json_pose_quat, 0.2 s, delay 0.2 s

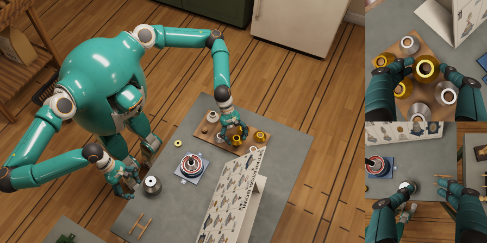R 432 -269 200, 47 13 -87, 26 -97 0, 46, tips 0 -32 145, 12 31 146, -12 31 147. L 577 212 68, 50 -18 -85, -47 -88 -9, 52, tips 0 36 146, 12 -31 146, -12 -36 147. Base. Camera 950 -455 1397, -40 37 -84, 76 65 -7
{"right": {"position": [0.432, -0.269, 0.200], "rotation": [0.034, -0.960, -0.125, -0.249], "gripper": 0.046, "thumb": [0.000, -0.032, 0.145], "index": [0.012, 0.031, 0.146], "middle": [-0.012, 0.031, 0.147]}, "left": {"position": [0.577, 0.212, 0.068], "rotation": [0.026, 0.929, -0.245, 0.276], "gripper": 0.052, "thumb": [0.000, 0.036, 0.146], "index": [0.012, -0.031, 0.146], "middle": [-0.012, -0.036, 0.147]}, "base": [0.000, 0.000, 0.000]}

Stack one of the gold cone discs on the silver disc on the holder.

{"right": {"thumb": [0.000, -0.031, 0.146]}, "left": {"position": [0.558, 0.163, 0.127], "rotation": [0.025, 0.929, -0.246, 0.275], "gripper": 0.037, "thumb": [0.000, 0.033, 0.145], "middle": [-0.012, -0.031, 0.146]}}
